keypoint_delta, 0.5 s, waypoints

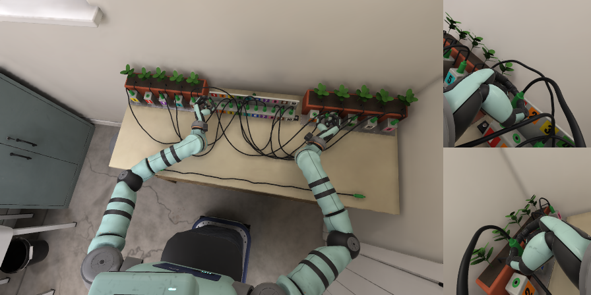R 317 811 354, -1 18 98, 100 -7 3, 2, tips 14 28 90, 15 49 92, 5 37 53. L -126 820 446, 71 14 69, 69 8 -72, 3, tips 15 -28 90, 15 -49 92, 5 -38 53. Base. Camera 940, -10 96 28, 99 10 0

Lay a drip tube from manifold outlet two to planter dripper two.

R469501516566520493556523483t502513494i503488492m500500500 L536500493453527537453532523t501486493i503513492m500500501 B500500500
